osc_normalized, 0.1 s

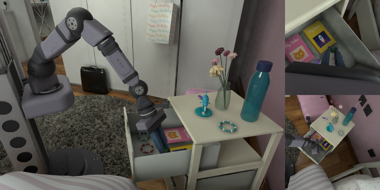R 428 -419 431, 22 -39 -90, -87 -49 0, 17. Camera 125 -874 983, 37 80 -48, 90 -43 -2

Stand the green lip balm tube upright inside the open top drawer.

[0.000, -0.001, -0.010, 0.000, 0.000, 0.000, 0.98]
